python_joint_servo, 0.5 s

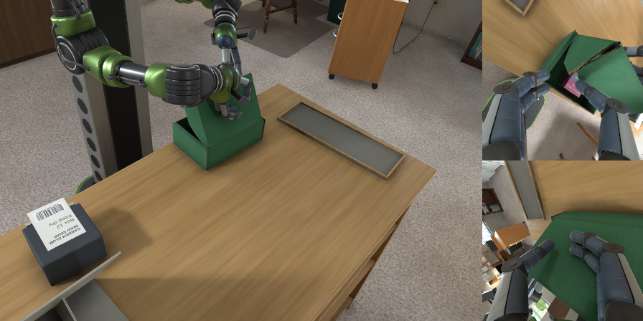R joints -6 6 99 75 -87 108, 502 10 157, 0 59 -81, -5 -80 -59, 23, tips 0 -22 146, 12 19 146, -12 18 146. L joints -8 -32 135 45 -51 112, 392 101 148, 48 -17 -86, 44 -80 40, 39, tips 0 28 146, 12 -28 147, -12 -27 146. Torso joints 710. Base. Camera 1033 -637 746, -45 58 -68, 73 68 9
right.servo_j([-0.100, 0.111, 1.723, 1.305, -1.510, 1.889])
right.gripper.move(0.023)
right.move_thumb(0.000, -0.022, 0.146)
right.move_index(0.012, 0.019, 0.146)
right.move_middle(-0.012, 0.018, 0.146)
left.servo_j([-0.142, -0.561, 2.352, 0.785, -0.892, 1.950])
left.gripper.move(0.039)
left.move_thumb(0.000, 0.028, 0.146)
left.move_index(0.012, -0.028, 0.147)
left.move_middle(-0.012, -0.027, 0.146)
torso.move(0.710)
base.move(0.000, 0.000, 0.000)

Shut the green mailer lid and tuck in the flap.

right.servo_j([-0.167, 0.009, 1.844, 1.125, -1.415, 1.927])
right.gripper.move(0.025)
right.move_index(0.012, 0.020, 0.146)
right.move_middle(-0.012, 0.022, 0.148)
left.servo_j([-0.212, -0.640, 2.248, 0.815, -0.693, 1.869])
left.move_thumb(0.000, 0.029, 0.146)
left.move_middle(-0.012, -0.028, 0.146)
